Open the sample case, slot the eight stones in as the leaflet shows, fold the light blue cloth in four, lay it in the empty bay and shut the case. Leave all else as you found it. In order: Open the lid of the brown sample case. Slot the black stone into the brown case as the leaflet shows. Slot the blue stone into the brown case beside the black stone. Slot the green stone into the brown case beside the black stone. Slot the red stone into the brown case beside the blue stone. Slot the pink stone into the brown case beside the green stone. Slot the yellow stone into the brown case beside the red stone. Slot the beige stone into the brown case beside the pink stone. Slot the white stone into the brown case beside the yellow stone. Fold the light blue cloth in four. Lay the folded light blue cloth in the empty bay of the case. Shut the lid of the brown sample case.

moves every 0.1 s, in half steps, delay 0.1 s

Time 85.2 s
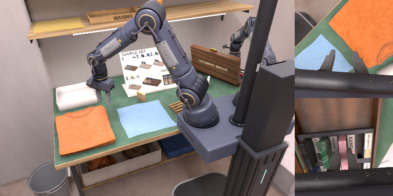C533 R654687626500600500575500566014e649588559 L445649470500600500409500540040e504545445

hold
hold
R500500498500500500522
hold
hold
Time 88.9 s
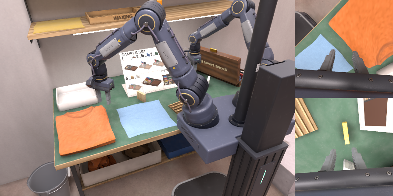C533 R568670578500600500473501596036e616563539 L444649470500600500409500540040e504545445

R472550500
R486530500500498502500
hold
hold
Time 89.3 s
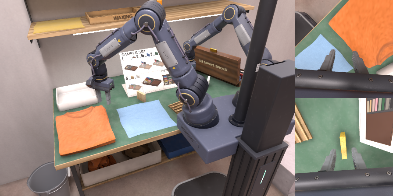C533 R564678578500600500470500595036e611568542 L444649470500600500409500540040e504545445

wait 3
R504498499
hold
R504500499
hold
hold
R508514497
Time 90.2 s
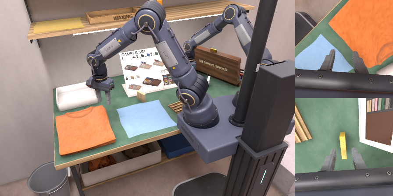C533 R564678578500600500470500595036e612568542 L444649470500600500409500540040e504545445

R510530496
R510540498
R506540499
R504534497
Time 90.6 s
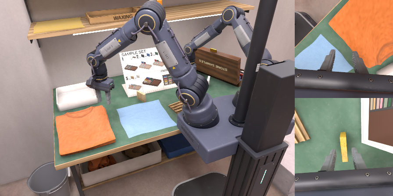C533 R565685578500600500470500595036e610572544 L444649470500600500409500540040e504545445

R502526498500502500464
R502514500
R504506499
hold
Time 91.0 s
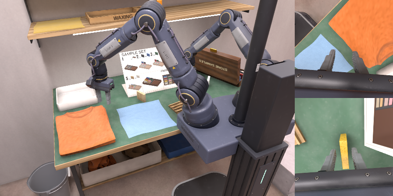C533 R565690578500600500471500596034e609574546 L444649470500600500409500540040e504545445

hold
hold
hold
hold
R504474499
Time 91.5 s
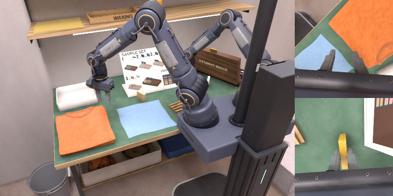C533 R566690578500600500471500596014e609574546 L444649470500600500409500540040e504545445

R508448499
R518426499502508500500
R533410501500516500500
R543406503500518500500
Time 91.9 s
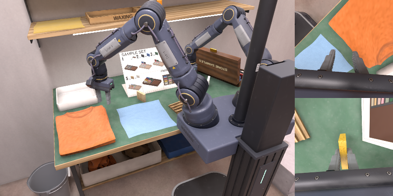C533 R568678578500600501475500597014e615565541 L444649470500600500409500540040e504545445

R553406504500520500500
R557412503500522500500
R561410505500524500500
R563414504498522500500
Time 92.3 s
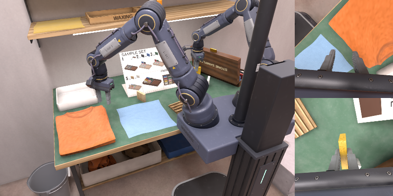C533 R579658578500600501490499600014e627553532 L444649470500600500409500540040e504545445

R566416506500522500500
R568420506500522500500
R570420507500522500500
R573422511500522500500
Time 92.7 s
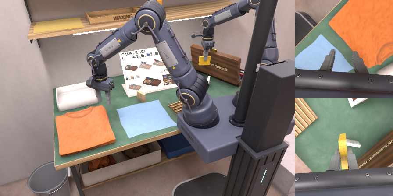C533 R594640580499600500507500600014e640546523 L444649470500600500409500540040e504545445

R577430512500522498500
R582440518500522500500
R589450525500522500500
R596464534500522500500
